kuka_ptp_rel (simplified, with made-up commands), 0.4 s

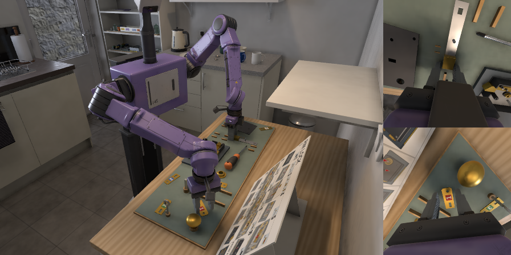R joints 112 33 44 71 -37 -79 -105, 610 -279 42, 0 0 -100, -47 -88 0, 39. L joints 144 10 18 121 -27 -36 65, 418 170 24, 0 0 -100, 23 -97 0, 33. Torso joints 735. Base. Camera 983 -720 679, -59 63 -50, 74 67 -3

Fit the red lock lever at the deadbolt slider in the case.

L: PTP_REL {A1 -0.06, A2 -0.01, A3 0.01, A4 -0.08, A5 0.03, A6 -0.06, A7 -0.01}
L: GRIP(13.6)
